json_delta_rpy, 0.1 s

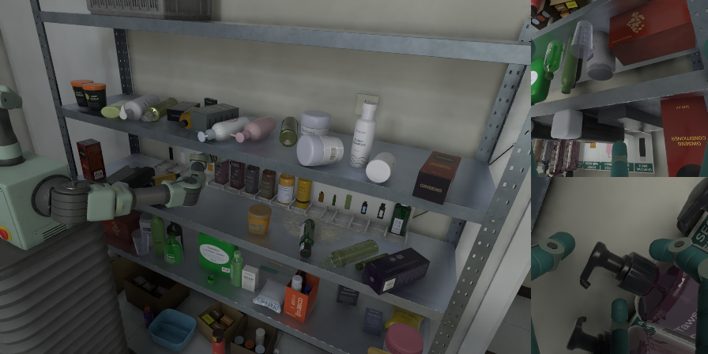R 853 -259 1204, 97 -25 7, 7 0 -100, 75, tips 0 -50 147, 33 19 147, -42 25 147. L 326 395 1026, 46 -25 -85, 2 96 -27, 142, tips 0 82 147, 71 -41 147, -71 -41 147. Base. Camera -417 -1022 1766, 81 38 -44, 45 -89 5

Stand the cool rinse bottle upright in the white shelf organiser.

{"right": {"position": {"x": -1.7, "y": 0.7, "z": 0.8}}}
